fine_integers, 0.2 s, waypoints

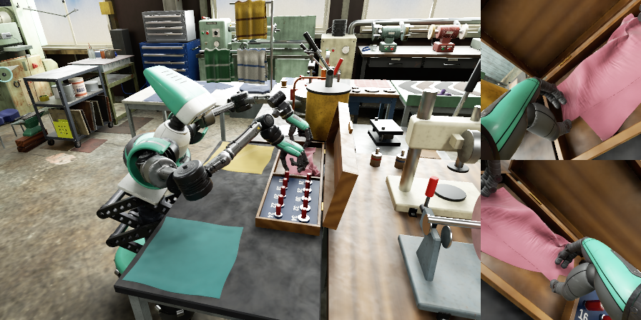R 648 -117 29, 5 0 -100, 100 8 5, 29, tips 15 25 124, 24 69 125, 6 69 125, -10 41 66, -22 39 60. L 673 101 27, 2 1 -100, -99 15 -2, 30, tips 15 -25 124, 23 -69 125, 6 -69 125, -10 -40 67, -21 -39 59. Base. Camera 633 -1125 606, -16 87 -47, 99 16 -3
64813,-11690,2924,21057,22816,508,2929,1508,2490,12413,2353,6905,12526,628,6934,12507,-1021,4062,6590,-2159,3941,5960,67288,10084,2735,-20344,23676,-141,2982,1524,-2465,12413,2327,-6944,12520,611,-6950,12543,-983,-4004,6656,-2109,-3881,5941,0,0,0

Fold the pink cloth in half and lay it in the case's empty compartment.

64860,-11679,2670,21061,22815,509,2937,1521,2465,12416,2351,6880,12532,626,6941,12504,-1023,4065,6607,-2105,3962,5851,67333,10079,2404,-20230,23837,-82,3002,1532,-2389,12459,2379,-7009,12573,612,-6910,12525,-990,-4015,6693,-2113,-3884,5875,-8,-46,-3
